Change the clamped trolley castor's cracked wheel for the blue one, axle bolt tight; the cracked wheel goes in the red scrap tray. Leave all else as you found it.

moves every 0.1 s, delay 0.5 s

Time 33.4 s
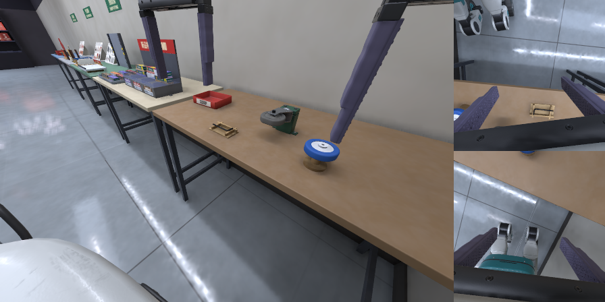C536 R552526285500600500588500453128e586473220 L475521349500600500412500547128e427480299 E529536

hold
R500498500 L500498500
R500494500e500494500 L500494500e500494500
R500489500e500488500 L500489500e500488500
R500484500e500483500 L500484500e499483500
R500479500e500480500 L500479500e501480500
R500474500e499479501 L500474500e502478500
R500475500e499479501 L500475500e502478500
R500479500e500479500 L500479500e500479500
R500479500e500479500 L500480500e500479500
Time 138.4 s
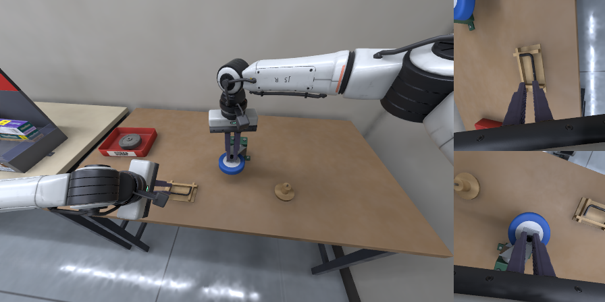C546 R505600340500600500400500503012e569519302 L452614316506587550490550414013e376546264 E500546

R500500500500554500500
R500500500500554500500e494488497
R500500500500550499500
R500500500500531499500
R500500500500511500500
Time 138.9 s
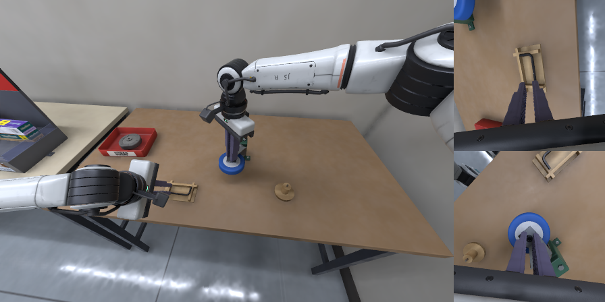C546 R505600340500600500452500588012e568516301 L452614316506587549490550414013e376546264 E500546

hold
hold
R500500500500497500510
R500500500500491500506
R500500500500473500500
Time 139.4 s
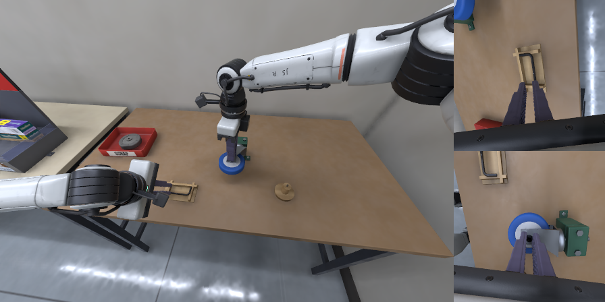C546 R505600340500600500529500596012e565512300 L452614316506587549490550414013e376546264 E500546

R500500500500455500500
R501500500500447500500
R501500500499446500500
R500500500500445500500
R500500500500445500500
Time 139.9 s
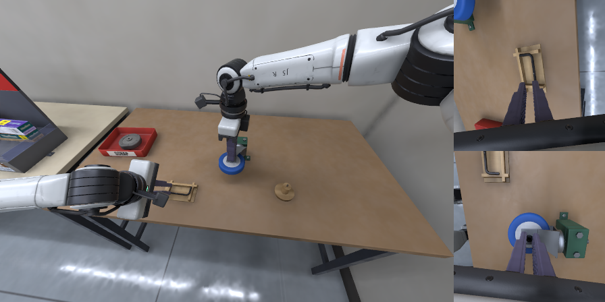C546 R505600340500600500518500598020e565512300 L452614316506587549490550414013e376546264 E500546

R500500500500446500500
R500500501500446500500
R500501500500446500500
R500500500500446500500
R500500500500445500500
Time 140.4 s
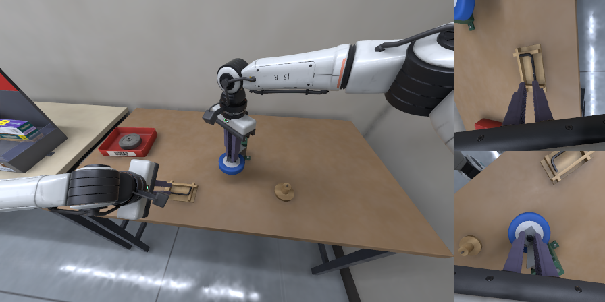C546 R505600340500600500426500568018e567516301 L452614316506587549490550414013e376546264 E500546

R500500500500445500500
R500500500500446500500
R500500500499446500500
R499500500499446500500e500502500
R499500500500446500500
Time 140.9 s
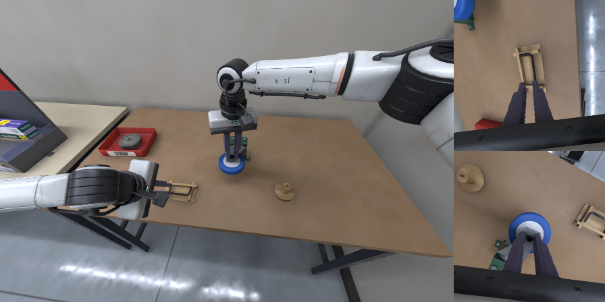C546 R505600340500600500404500471018e569520302 L452614316506587549490550414013e376546264 E500546

R500500500500446500500
R501501500500446500500
R500500500500445500500
R500500500499445500500
R500500500500446500500
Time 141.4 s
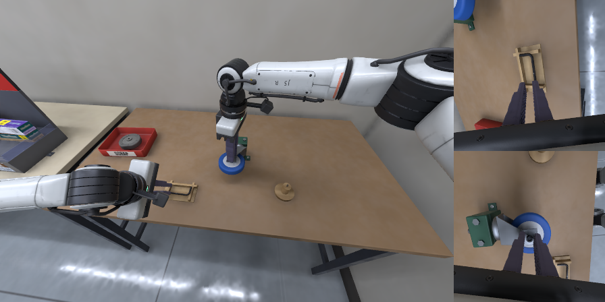C546 R505600340500600500477500403018e569523302 L452614316506587549490550414013e376546264 E500546

R500500500500446500500
R500500500500446500500
R500500500500446500500
R500500500500446500500
R500500500500445500500e498501501
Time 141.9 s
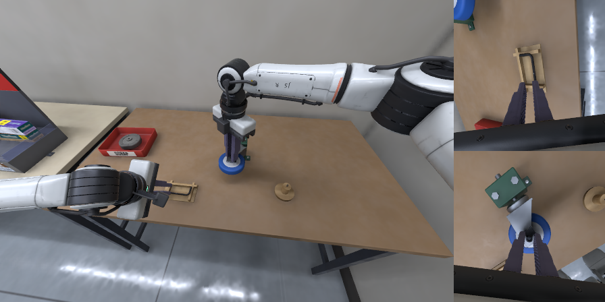C546 R505600340500600500572500431018e570526302 L452614316506587549490550414013e376546264 E500546

R500500500500445499500
R500500499500450500489
R500500499500472500500
R500500500500498500500
R500500501500525500500
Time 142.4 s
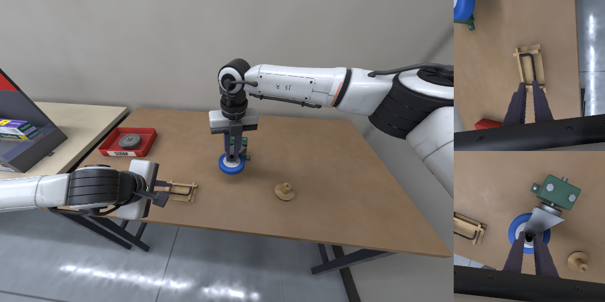C546 R505600340499600500596501527018e571528303 L452614316506587549490550414013e376546264 E500546

R500500501500546500500
R500500501500554500500
R500500501500554500500e498494500
R500500501500554500500
R500501501500554500500
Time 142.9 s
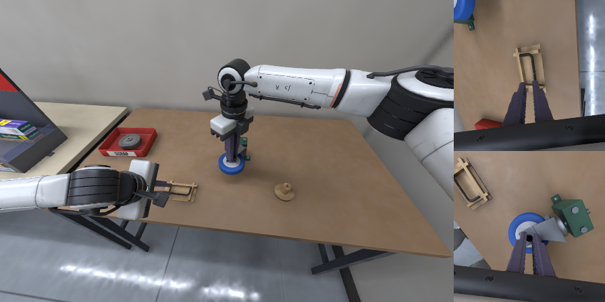C546 R505600340500600500573501569012e571529303 L452614316506587549490550414013e376546264 E500546

R500500501500555500500
R500500501500555499500
R501500501500554499500
R501500501501554500500
R501500501501554500500
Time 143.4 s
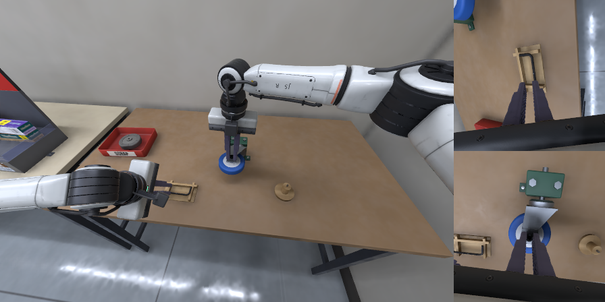C546 R505600340499600500597500475012e571527303 L452614316506587549490550414013e376546264 E500546

R501500500500555500500e499492499
R501500500500555500500
R501500500500554499500
R501500500500554499500
R501500500500554499500
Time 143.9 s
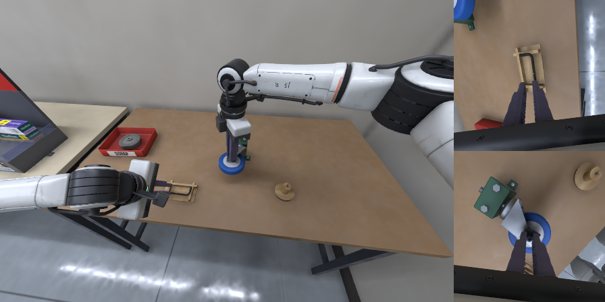C546 R505600340500600500527500404012e570526302 L452614316506587550490550414013e376546264 E500546

R501500500500554500500
R501500500501555500500
R501500499500555499500
R501500499500554499500
R500500499500554499500e495492499
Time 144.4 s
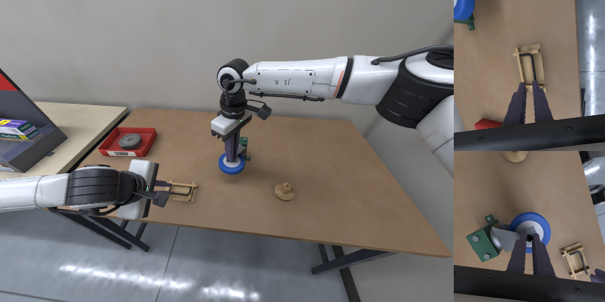C546 R505600340500600500431500428012e569522302 L452614316506587549490550414013e376546264 E500546

R500500499500554500500
R500500499500554500500
R500500499500554500500
R500500500500554500500
R500500500499555500500e494491498
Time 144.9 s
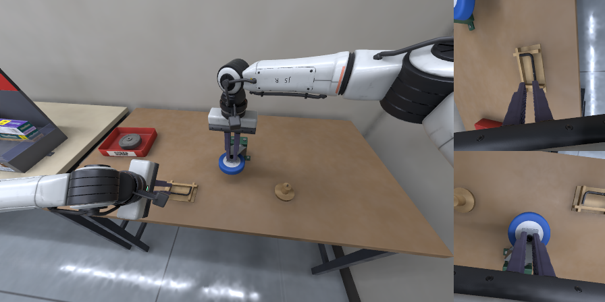C546 R505600340500600500403500524012e569520302 L452614316506587549490550414013e376546264 E500546

R500500500500555500500
R500500500500550499500
R500500500500531500500
R500500500500511500500
hold
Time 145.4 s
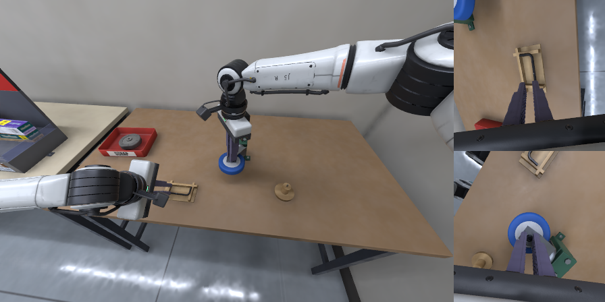C546 R505600340500600500471500596012e567516301 L452614316506587549490550414013e376546264 E500546

hold
R500500500500497500510
R500500500500490500506
R500500500500473500500
R500500500500455500500
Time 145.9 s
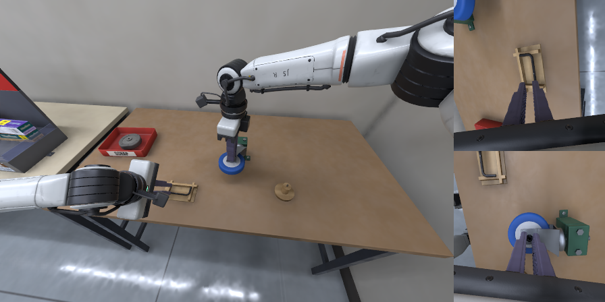C546 R505600340500600500530500595012e566512300 L452614316506587549490550414013e376546264 E500546

R500501500500447500500
R500501500500446500500
R500500500500446500500
R499500500500445500500
R500500500500445500500
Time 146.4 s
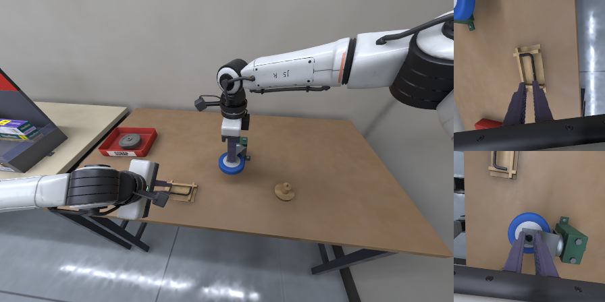C546 R505600340500600500500500600018e566513300 L452614316506587549490550414013e376546264 E500546

R501500500500446500500
R500500500500446500500
R500500500500446500500
R499500500500446500500
R500500501500446500500e500503501
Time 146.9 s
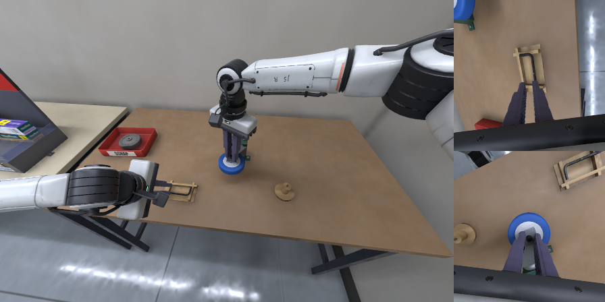C546 R505600340500600500414500551018e568518301 L452614316506587549490550414013e376546264 E500546

R500500500499446500500
R500500500500445500500
R500501500500445500500
R500500500500446500500
R500500500500446500500
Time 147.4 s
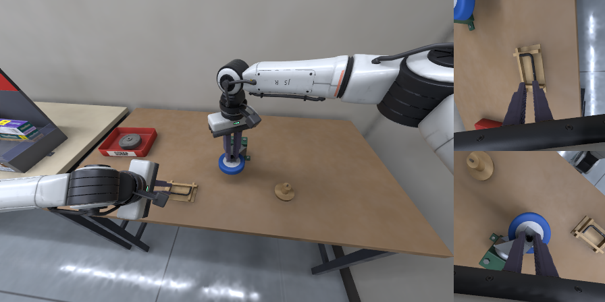C546 R505600340500600501412500452018e569522302 L452614316506587549490550414013e376546264 E500546

R500500500500446500500
R500500500500446500500
R500500500500446500500
R500500500499446500500
R500500500499445500500e499501500
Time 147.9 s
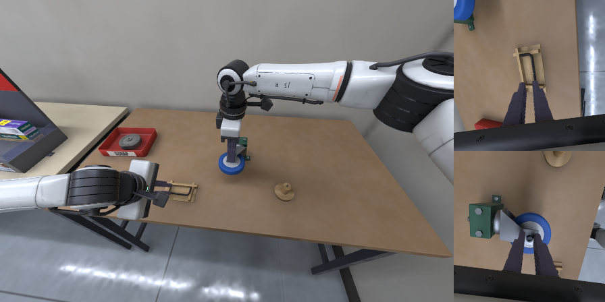C546 R505600340500600501497501400018e570524302 L452614316506587549490550414013e376546264 E500546

R500500500500445500500
R500500500500446500500
R500500500500446500500
R500500500500446500500
R500500500500446500500
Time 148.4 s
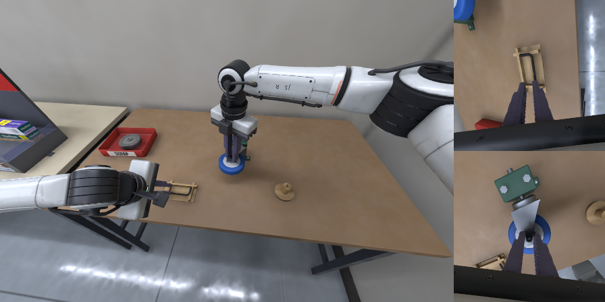C546 R505600340499600500585500447018e571527303 L452614316506587549490550414013e376546264 E500546

R500500500500450500489
R500500500500471500500
R500500500500498500500
R500500500501525500500
R500500500501545499500
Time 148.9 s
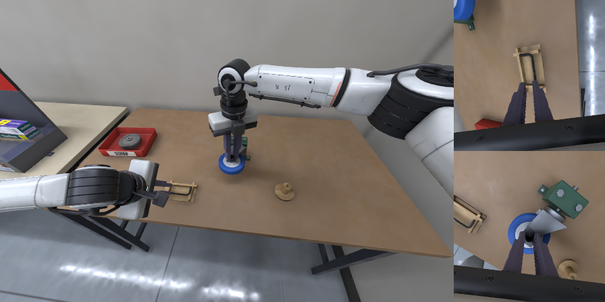C546 R505600340500600500589501546018e571528303 L452613316506587549490550414013e376546264 E500546

R500500500500553500500e498493500
R500500500500554500500
R500500500500555500500
R500500500500555500500
R500500500500554500500
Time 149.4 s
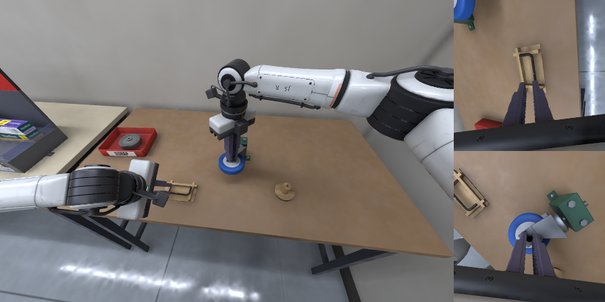C546 R505600340500600500584500555012e571529303 L452613316506587549490550414013e376546264 E500546

R500500500500554500500
R500500500500554500500
R500500500500554500500
R500500500500555500500
R500500500500555500500
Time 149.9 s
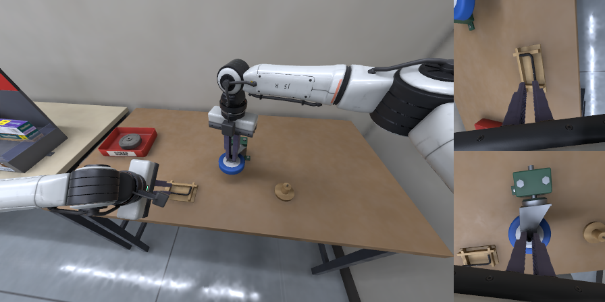C546 R505600340500600500589500455012e570527303 L452613316506587549490550414013e376546264 E500546

R500500500500554500500e499493499
R500500500500554500500
R500500500500554500500
R501500500500554500500
R500500500500554499500
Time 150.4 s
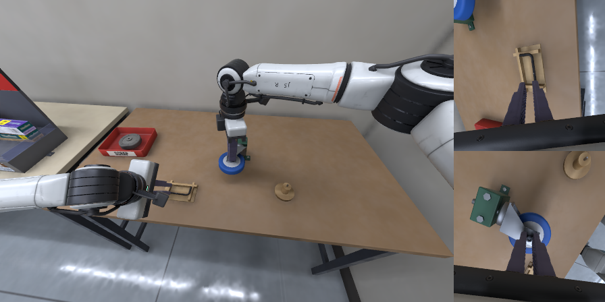C546 R505600340500600500506500400012e570525302 L452613316506587549490550414013e376546264 E500546

R500500500500555499500
R500500500501555500500
R500500500501554500500
R500500500500554500500e498491498
R500500500500554500500
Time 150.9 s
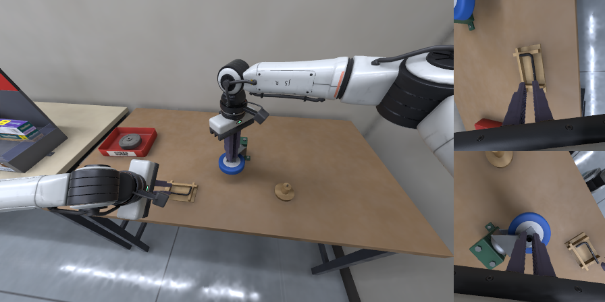C546 R505600340500600500417500444012e570522302 L452614316506587549490550414013e376546264 E500546

R500500500500554500500
R500500500500555500500
R500500500500555500500
R500500500500554500500
R500500500500554500500
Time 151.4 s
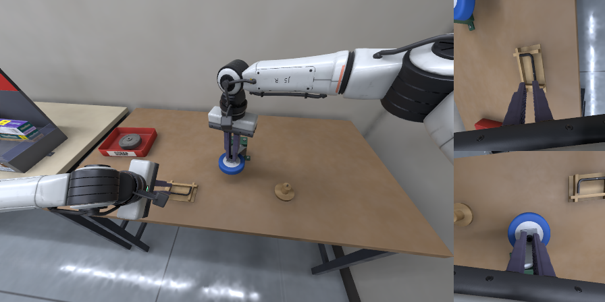C546 R505600340500600500410500543012e568519301 L452614316506587550490550414013e376546264 E500546

R500500500500551500500
R500500500500531500500
R500500500500510500500
hold
hold
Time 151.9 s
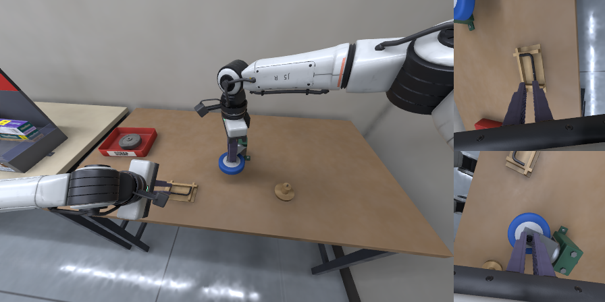C546 R505600340500600500492500600012e567516301 L452614316506587549490550414013e376546264 E500546

R500500500500497500510
R500500500500491500506
R500500500500473500500
R500500500500455500500
R500500500500447500500
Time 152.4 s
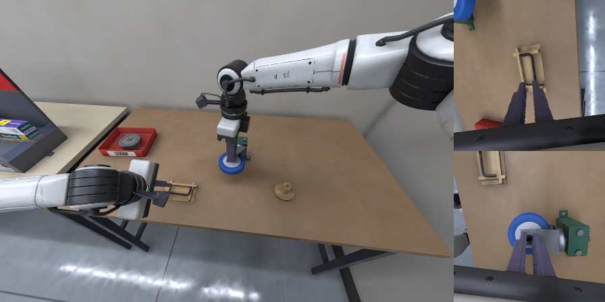C546 R505600340500600500529500596012e566514300 L452614316506587549490550414013e376546264 E500546

R500501500500446500500e502505501
R500500500500446500500
R500500500500446500500
R500500500500446500500
R501500501500446500500
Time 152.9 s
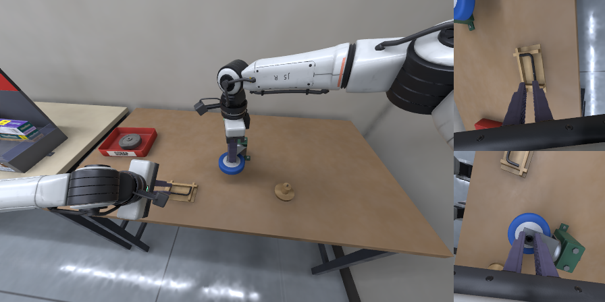C546 R505600340500600500480500598018e567516301 L452614316506587549490550414013e376546264 E500546

R500500500500445500500
R500500500500445500500
R499500500500446500500
R500500500500446500500
R500501499500446500500
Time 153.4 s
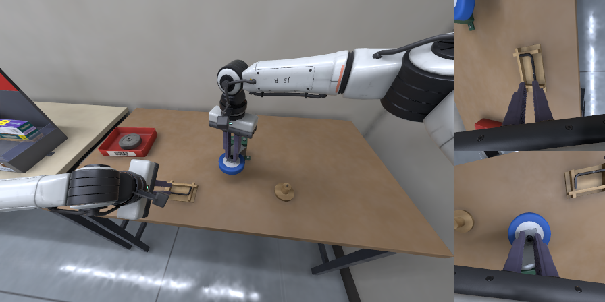C546 R505600340500600500405500533018e568519301 L452614316506587549490550414013e376546264 E500546

R500500500500446500500e501501500
R500500500500445500500
R500500500500445500500
R500500500500446500500
R500500501500446500500
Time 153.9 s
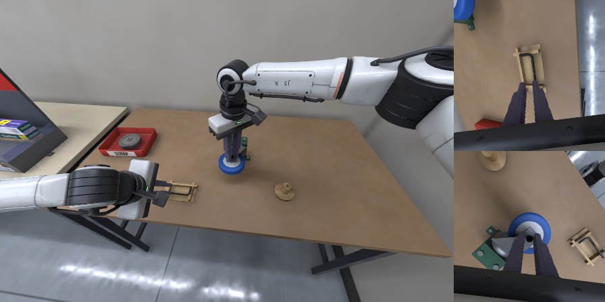C546 R505600340500600500424500435018e569523302 L452614316506587549490550414013e376546264 E500546

R500500500499446500500
R500500500499446500500
R500500500500446500500
R500500500500446500500
R500500500500445500500
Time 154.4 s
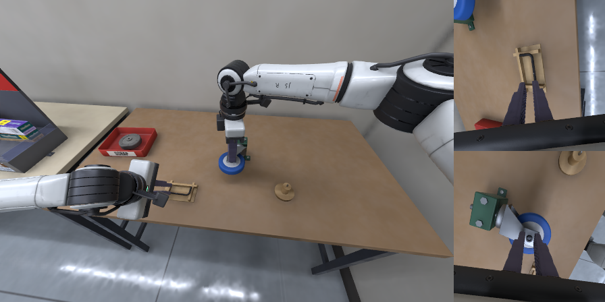C546 R505600340500600501518501402018e570525302 L452614316506587549490550414013e376546264 E500546

R500500500500445500500
R500500500500446500500
R500500500500446500500e499498500
R500500500500446500500
R500500500500450500489
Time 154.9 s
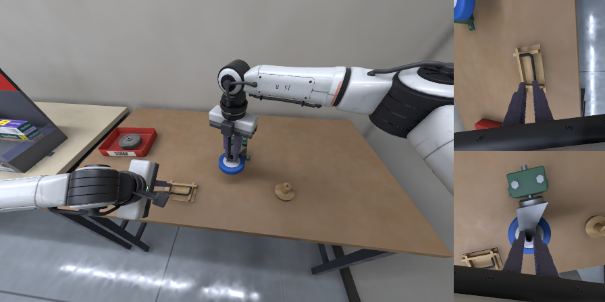C546 R505600340499600500594500466018e571528303 L452614316506587549490550414013e376546264 E500546

R500500500500471500500
R500500500500498500500
R500500500500526500500
R500500500500545499500
R500500500500553499500
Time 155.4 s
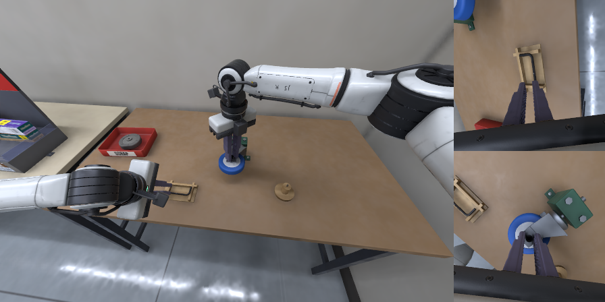C546 R505600340500600500578501563018e571528303 L452614316506587550490550414013e376546264 E500546

R500500500500554500500
R500500500501554500500
R500500500501554500500
R500500500500555500500
R500500500500555500500
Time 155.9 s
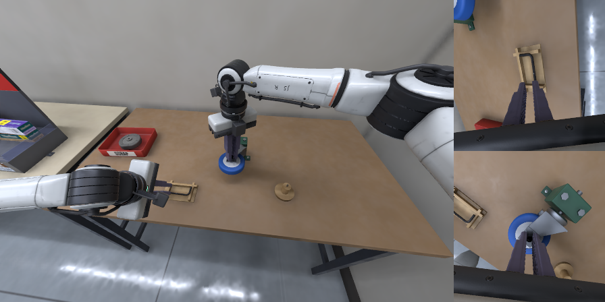C546 R505600340500600499593500536012e570528303 L452614316506587549490550414013e376546264 E500546

R500500500500554500500e500494499
R500500500500554500500
R500500500500554500500
R500500500500554500500
R500500500501555500500
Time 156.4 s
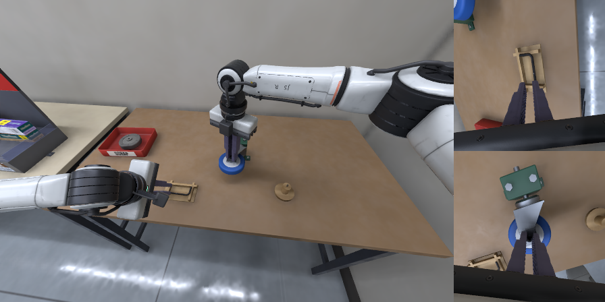C546 R505600340500600500578500437012e570527303 L452614316506587549490550414013e376546264 E500546

R500500500501555500500
R500500500500554500500e498493499
R500500500500554500500
R500500500500554500500
R500500500500554500500
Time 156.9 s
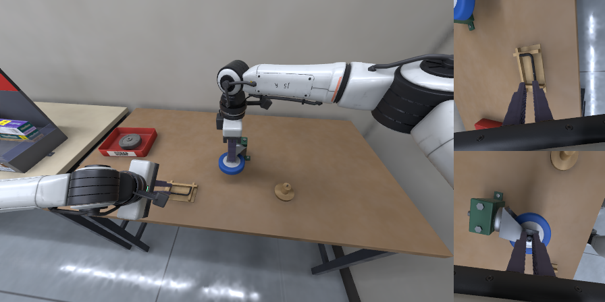C546 R505601340500600500486500401012e570525302 L452614316506587549490550414013e376546264 E500546

R500500500500555500500
R500500500500555500500
R500500500500554499500
R500500500500554499500
R500500500500554500500e498491498
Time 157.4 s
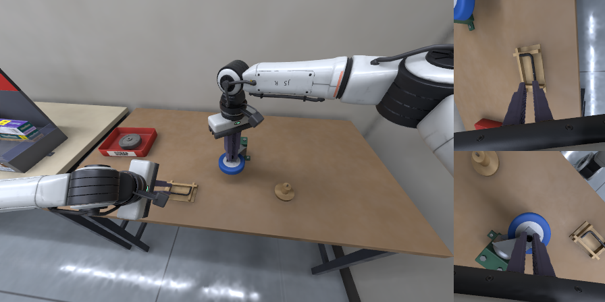C546 R505601340500600500408500462012e569522302 L452614316506587549490550414013e376546264 E500546

R500500500500554500500
R500500500500554499500
R500500500500555499500
R500500500500555500500
R500500500500550500500
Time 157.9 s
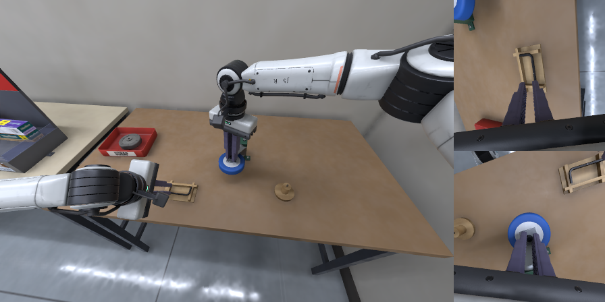C546 R505601340500600500421500561012e568520302 L452614316506587549490550414013e376546264 E500546

R500500500500531500500
hold
hold
R500500500500500500500
hold
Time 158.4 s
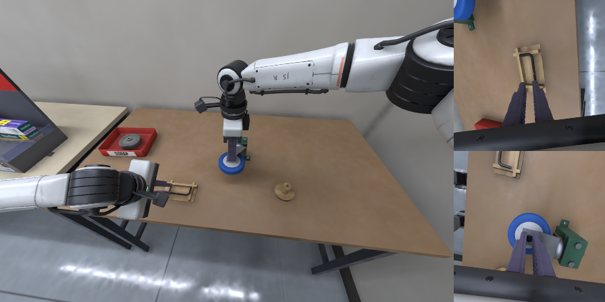C546 R505601340500600499512501599012e567515301 L452614316506587549490550414013e376546264 E500546

R500500500500500500510
R500500500500497500506
R500500500500491500500
R500500500500474500500
R500500500500458500500
R500500500500451500500
R501500500500449500500
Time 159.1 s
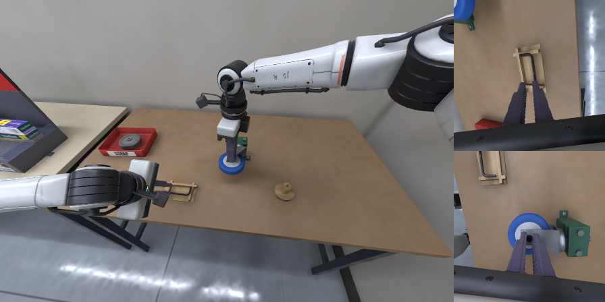C546 R505601340500600499529501596012e566514300 L452614316506587549490550414013e376546264 E500546

R500500500500448500500
R500500500500449500500
R500500500500449500500
R500500500500449500500
R500500500500449500500e502502500
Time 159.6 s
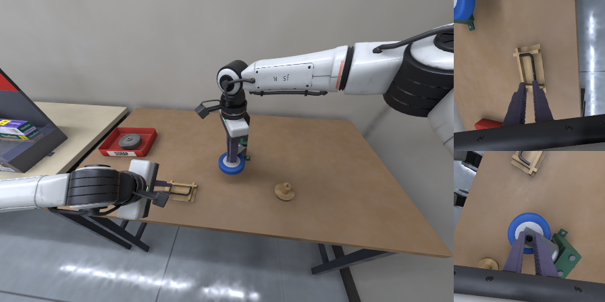C546 R505601340500600499464501593018e567517301 L452614316506587549490550414013e376546264 E500546

R500500500500449501500
R500500500500449500500
R500500500500448500500
R499500500500448500500
R500500500500449500500
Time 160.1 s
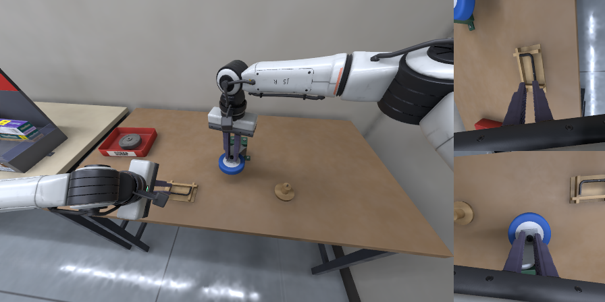C546 R505601340501600500402501522018e568520302 L452614316506587549490550414013e376546264 E500546

R500500500500449500500
R500500500500449500500
R500500500500449500500
R500500500499449500500
R500500500499449500500
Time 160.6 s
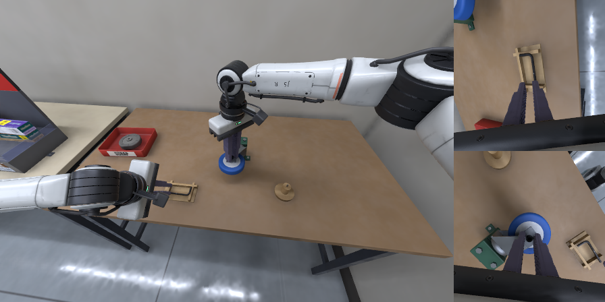C546 R505601340500600500428501430018e569523302 L452614316506587549490550414013e376546264 E500546

R500500501500453500489
R501500500500473500500
R500500499500498500500
R500500500500524500500e499493499
R500500500500543500500
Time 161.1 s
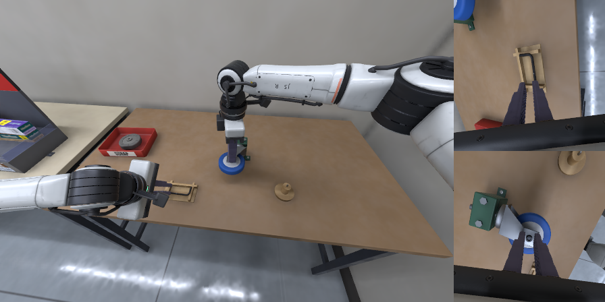C546 R505601340500600500517500402018e570526302 L452614316506587549490550414013e376546264 E500546

R500500500500551500500
R500500500500551500500
R500500500500551500500
R500500500500551500500
R500500500500551500500 L500502500
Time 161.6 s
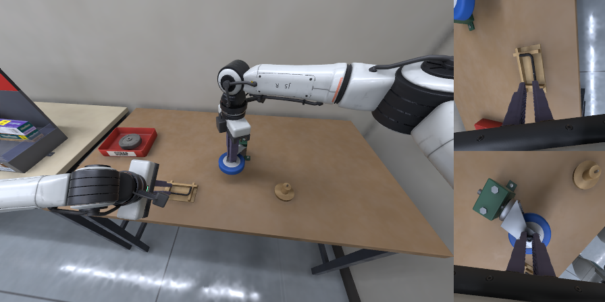C546 R505600340500600500526500403012e570525302 L452614316506587549490550414013e376546264 E500546

R500500500500551500500 L500505500
R500500500500551500500 L500509501
R500500501500552499500 L500512501
R500500501500552499500 L500514501
R500500501501551500500 L500515503
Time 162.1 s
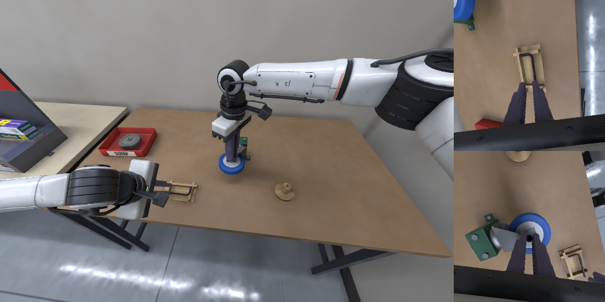C546 R505600340500600500434500425012e570523302 L452614316506587550490550414013e376546264 E500546

R500500501501551500500e499491498 L501515503
R501500500500551500500 L501512503
R500500499500551500500 L500509504
R500500499500552499500 L500506503
R500500500500552499500 L501504502
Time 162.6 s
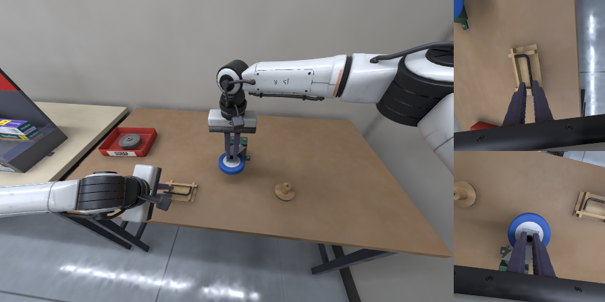C546 R505601340500600500401500514012e569521302 L452620317506587549490550414013e377548264 E500546

R500500500500551500500 L500502502500500500486
R500500500500551500500 L500501501
R500500500500548500500
R500500500500530500500
hold
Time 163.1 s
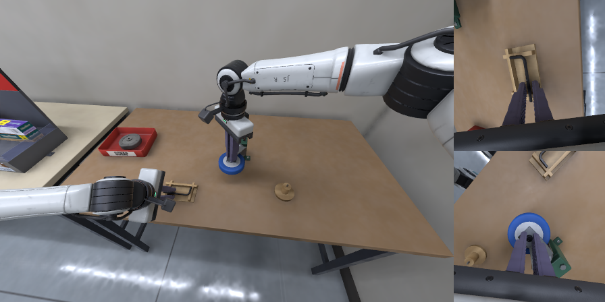C546 R505601340500600500456500590012e568517301 L453625318506587549490550414013e378551265 E500546

hold
hold
hold
hold
R500500500500501500510 L500498500
